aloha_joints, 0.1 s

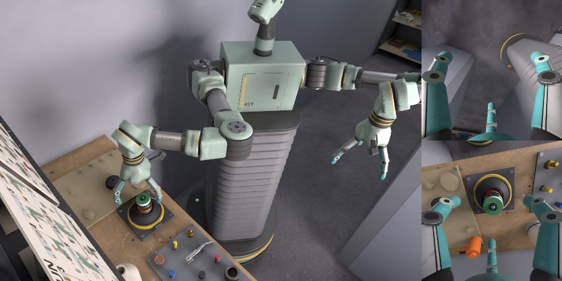R joints 94 -13 89 116 51 109 43, 376 -442 135, 1 -1 -100, 100 -2 1, 121, tips 0 -69 147, 60 35 147, -59 34 147. L joints 110 51 -86 118 -114 127 -66, 404 241 261, 0 0 -100, 0 -100 0, 142, tips 0 82 147, 71 -41 147, -71 -41 147. Torso joints 376. Base. Camera 974 -329 929, -71 13 -69, 12 99 5
[1.927, 0.892, -1.499, 2.052, -1.991, 2.212, -1.147, 1.00, 0.000, 0.082, 0.147, 0.071, -0.041, 0.147, -0.071, -0.041, 0.147, 1.647, -0.227, 1.558, 2.022, 0.897, 1.897, 0.757, 0.85, 0.000, -0.069, 0.147, 0.060, 0.035, 0.147, -0.059, 0.034, 0.147, 0.376, 0.000, 0.000, 0.000]

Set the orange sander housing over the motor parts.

[1.926, 0.891, -1.499, 2.052, -1.992, 2.211, -1.147, 1.00, 0.000, 0.082, 0.147, 0.071, -0.041, 0.147, -0.071, -0.041, 0.147, 1.631, -0.139, 1.530, 1.956, 0.954, 1.892, 0.798, 0.74, 0.000, -0.064, 0.147, 0.051, 0.030, 0.147, -0.049, 0.028, 0.147, 0.376, 0.000, 0.000, 0.000]
